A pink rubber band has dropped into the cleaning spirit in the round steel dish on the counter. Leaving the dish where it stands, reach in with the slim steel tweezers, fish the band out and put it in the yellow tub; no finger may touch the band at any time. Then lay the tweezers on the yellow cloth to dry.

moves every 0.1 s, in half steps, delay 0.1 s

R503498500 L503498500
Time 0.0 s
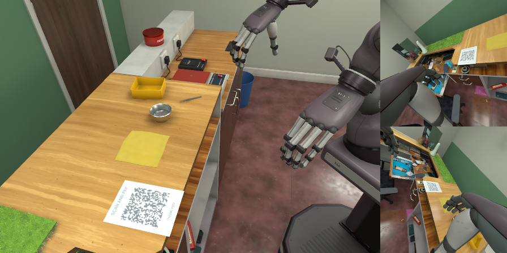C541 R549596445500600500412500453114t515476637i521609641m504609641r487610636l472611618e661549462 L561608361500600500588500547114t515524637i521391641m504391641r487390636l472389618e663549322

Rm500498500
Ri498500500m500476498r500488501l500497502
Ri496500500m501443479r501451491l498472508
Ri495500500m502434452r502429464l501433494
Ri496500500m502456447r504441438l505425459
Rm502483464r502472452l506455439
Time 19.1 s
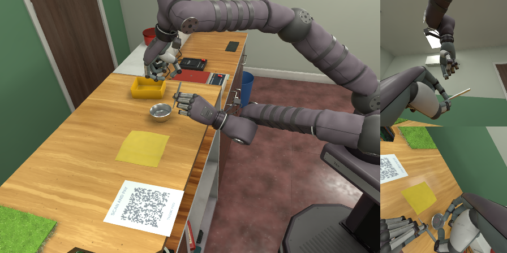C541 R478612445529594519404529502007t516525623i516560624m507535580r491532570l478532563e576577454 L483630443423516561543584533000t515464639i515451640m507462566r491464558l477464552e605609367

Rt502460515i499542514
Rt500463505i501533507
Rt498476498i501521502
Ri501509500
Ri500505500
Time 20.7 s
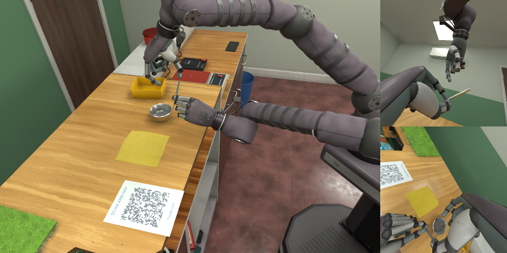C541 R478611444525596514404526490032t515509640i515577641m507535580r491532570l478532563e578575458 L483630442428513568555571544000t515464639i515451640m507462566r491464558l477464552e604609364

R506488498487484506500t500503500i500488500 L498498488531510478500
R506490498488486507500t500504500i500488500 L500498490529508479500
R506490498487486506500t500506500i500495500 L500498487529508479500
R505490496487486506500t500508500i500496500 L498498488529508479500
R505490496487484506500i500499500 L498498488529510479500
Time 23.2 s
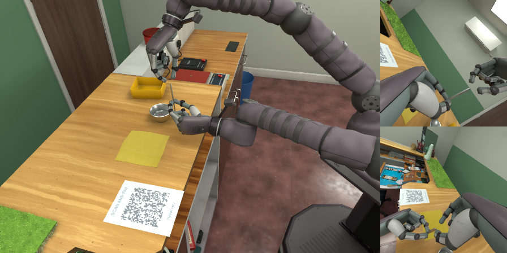C541 R478608441510599486416500445005t515526639i516557640m507535579r491532570l478532562e583578471 L481630437446492584584500554000t515464639i515451640m507462566r491464558l477464552e602611351

R506510498500502503500
R508518497500504503500e513500520
R511524494500506503500
R511530494
R511532494501504502500
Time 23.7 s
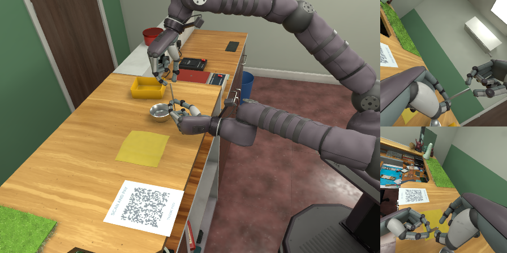C541 R479611441508599486415499447005t515526639i516557640m507535579r491532570l478532562e585577473 L481630437446492584584500554000t515464639i515451640m507462566r491464558l477464552e602611351

R508532494
R506528495501502502500
R506520495
R506512498
hold
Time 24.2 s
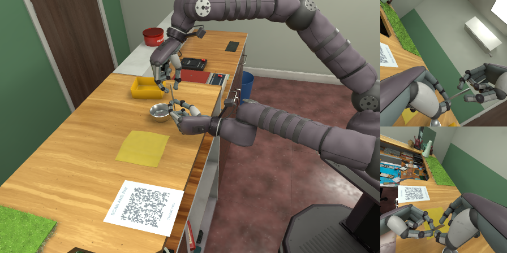C541 R480617440507599486414499449005t515526639i516557640m507535579r491532570l478532562e587576476 L481630437446492584584500554000t515464639i515451640m507462566r491464558l477464552e602611351

hold
R503498498
Rt500504500i500496500
hold
Rt499504500i499496500
Rt499503500i499496500
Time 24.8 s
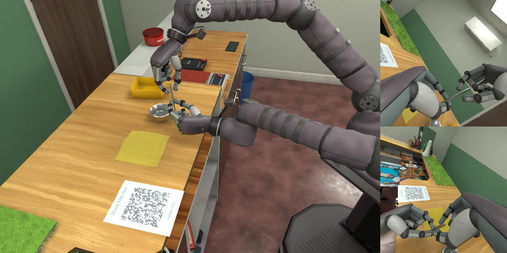C541 R480618440507599486414499449001t515529639i516555640m507535579r491532570l478532562e588576476 L481630437446492584584500554000t515464639i515451640m507462566r491464558l477464552e602611351

Rt500503500i500496500
Rt500503500i500495500
Rt500504500i500495500
Ri500495500
Rt500499500i500499499
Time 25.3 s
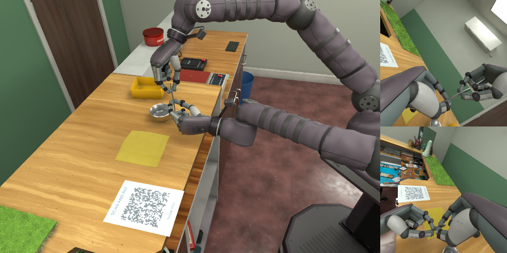C541 R480618440507599486414499449000t515533639i515549641m507534579r491532570l478532562e588576476 L481630437446492584584500554000t515464639i515451640m507462566r491464558l477464552e602611351

Rt501500500m500501499r500500499
Rl500500499
Rt500502500i500499500
Rm500500499r500500499
hold
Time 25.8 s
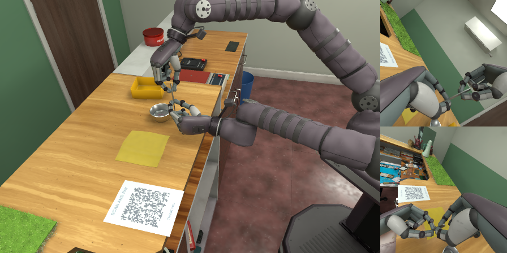C541 R480618440507599486414499449000t515533640i515548640m507536579r491532569l478532561e588576476 L481630437446492584584500554000t515464639i515451640m507462566r491464558l477464552e602611351

hold
Lt500497499i501504499
Lt499500500i500501500
Lt500502500i500498500
Lt500504500i500496499
Lt500508500i500492499m500500502r500502503l500501503
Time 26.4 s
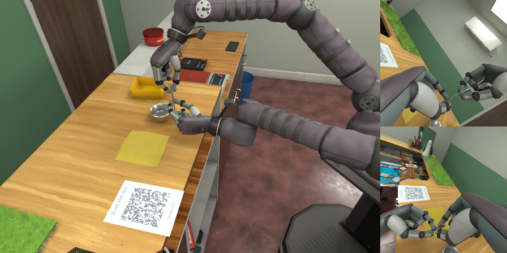C541 R480618440507599486414499449000t515533640i515548641m507536578r491532568l478532561e588576476 L481630437446492584584500554000t514466639i515450641m507462566r491464558l477464552e602611351

Lt501508500i500493500m500502508r500503507l501503506
Lt501505500i500496501m499501507r500504508l501503507
Lt500501500m499500507r500501507l501502506
L506498495m500500503r500501505l500501504
L510498487m500500503l500500503
